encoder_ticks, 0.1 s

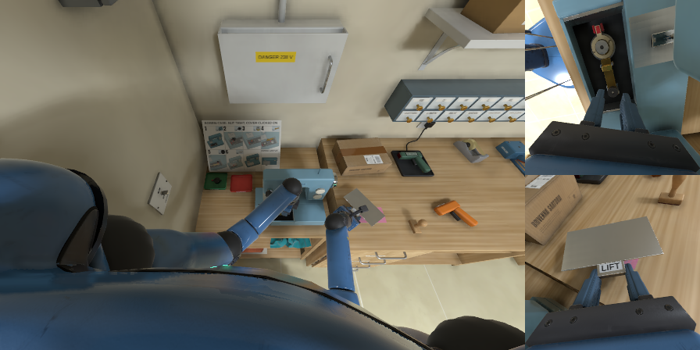R joints -5 -7 93 -44 -56 -116, 506 -303 923, 56 -52 -65, -68 -73 0, 44. L joints -30 14 77 0 -90 -68, 460 -4 893, 0 0 -100, 99 -14 0, 30. Torso joints 832. Base. Head 15 57. Camera 98 18 1744, 52 14 -84, 25 -97 0
1986,1963,3102,1553,1409,726,44,1707,2202,2920,2049,1022,1273,30,832,0,0,2048,2215,2701

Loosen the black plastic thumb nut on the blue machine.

1984,1962,3103,1550,1410,728,34,1707,2203,2913,2049,1029,1273,30,832,0,0,2048,2214,2701
